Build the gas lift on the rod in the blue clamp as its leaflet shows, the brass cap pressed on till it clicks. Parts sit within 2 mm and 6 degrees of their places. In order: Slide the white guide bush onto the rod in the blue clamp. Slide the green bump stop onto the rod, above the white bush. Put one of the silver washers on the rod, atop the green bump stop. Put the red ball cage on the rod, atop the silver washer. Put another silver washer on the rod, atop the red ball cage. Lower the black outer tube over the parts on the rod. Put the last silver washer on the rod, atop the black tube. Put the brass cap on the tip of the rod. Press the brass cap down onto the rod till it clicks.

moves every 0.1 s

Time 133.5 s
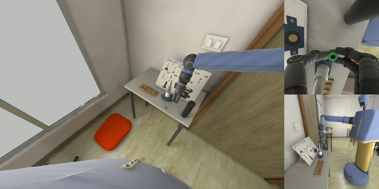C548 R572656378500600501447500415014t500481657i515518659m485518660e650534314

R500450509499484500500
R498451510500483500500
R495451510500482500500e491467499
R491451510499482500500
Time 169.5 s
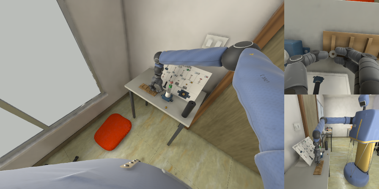C548 R532672416500600500424500565015t500480658i515518659m485518660e603547343

Rt500503500i500496500m500496500
Rt500504500i500496500m500496500
Rt500504500i500496500m500496500
Rt500499500i500501501m500496501
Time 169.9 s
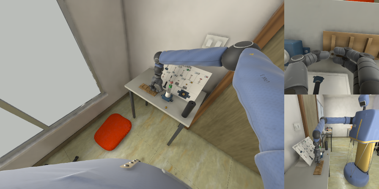C548 R532672416500600500424500565008t500484659i515514660m485514660e603547343

Rt500498500i500501500m500495500
Rm500494500
Rt500501500i500499500m500499500
Rt500504499i500497499m500499499
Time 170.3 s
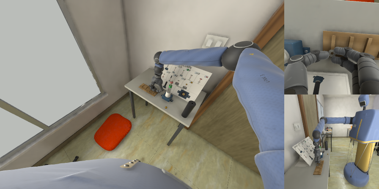C548 R532672416500600500424500565008t500482659i515515660m485510660e603547343

Rt500504498
R499494500t500504498m500498498
R499488500i500497499
R500479499500495499500
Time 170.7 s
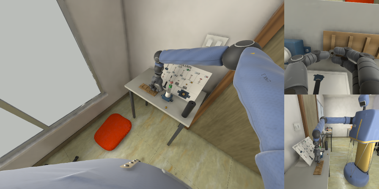C548 R532670416500600500424500565007t500483659i515515660m485510660e604546343

R502473497500489499500e502479498
R506468494500482500500e507472495
R510464492500476500500
R512465491499472500500m500498499
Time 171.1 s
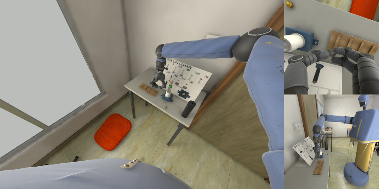C548 R536656414500600501409500542007t500483659i515515660m485510660e607533341

R512467490499471500500
R511470489499472500500
R512471488499472500500e509472490
R513471488499472500500e510471488
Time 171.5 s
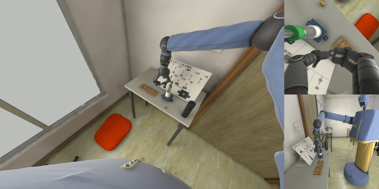C548 R541643409500600500400500499007t500483659i515515660m485510660e613520336

R513471487499472500500e510474488
R514472486500471500500e512474486
R515471485500471500500
R515470485499473500500
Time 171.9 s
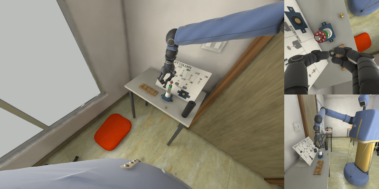C548 R548631403500600501410500455007t500483659i515515660m485510660e619507329

R515470485499476500500
R513475488499481500500
R509480491499487500500
R504488495500493499500
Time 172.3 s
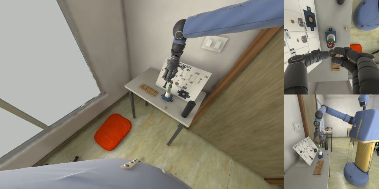C548 R554620398499600500428500431007t500483659i515515660m485510660e624498322

R501495498500498499500
Ri500496498
hold
hold
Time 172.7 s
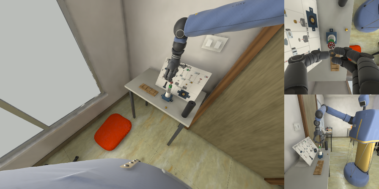C548 R555619398500600500429500429007t500483659i515514660m485510660e624497321

R500499498
R502499497
R503499497
R503499497e502499498
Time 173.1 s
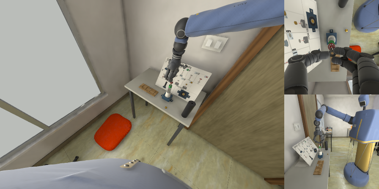C548 R556619397500600500429500430007t500483659i515514660m485510660e625497321

R503499497
R503499497
R503500498
R502502498
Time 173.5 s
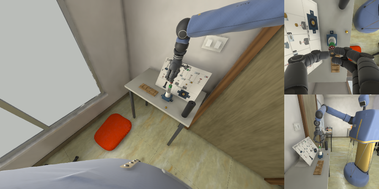C548 R558619396500600500429500430007t500483659i515514660m485510660e626496319

R500503498
R499503499
R498504500
R498504500
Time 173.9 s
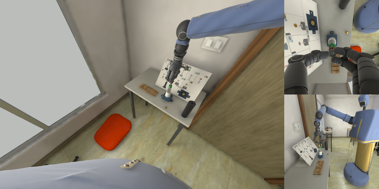C548 R558621396500600500429500430007t500483659i515514660m485510660e627497320

R499504500
R499504499
R499504499
R499504500
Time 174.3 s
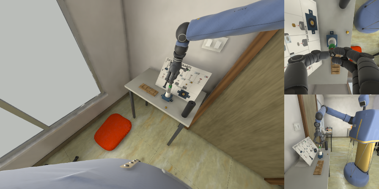C548 R558624396500600500429500430007t500483659i515514660m485510660e627499320

hold
R498500499t500503499
hold
hold
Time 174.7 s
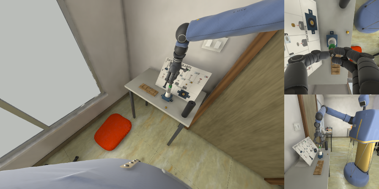C548 R558624396500600500429500430007t500483659i515514660m485510660e627499321

R499499499
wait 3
Rt500502499i500497499m500499499
Rt500501500i500499500m500499500
R498500500t500499500i500501500m500501500
Rt500497500i500503500m500503500
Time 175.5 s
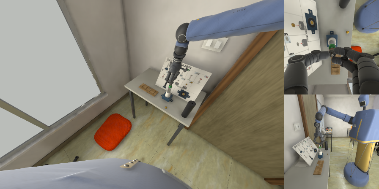C548 R558624396500600500429500430008t500482659i515515660m485511660e627499321

Rt500496500i500504500m500504500
R499500499t500495500i500505500m500506500
Rt500489500i500515501m500516500
Rt500483502i500524505m500522503
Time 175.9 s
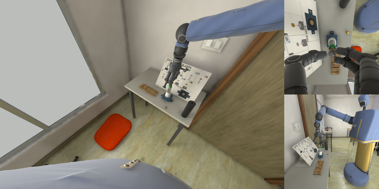C548 R558625396500600500429500430026t500474659i515524660m485521660e627499321

Rt500483509i500530513m500524511
Rt500487510i500515510m500516510
Ri500504505
hold
